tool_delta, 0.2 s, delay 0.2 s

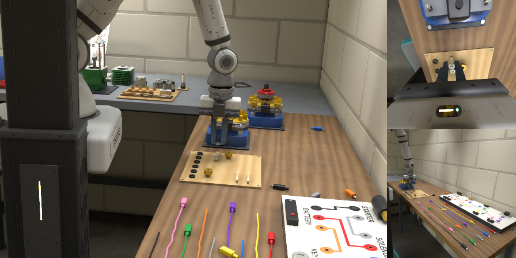R 86 427 1349, 0 100 0, 99 0 -13, 16. Base. Camera 473, 1 28 96, 100 -4 0

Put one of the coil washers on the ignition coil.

R563488444500500500485 B500500500
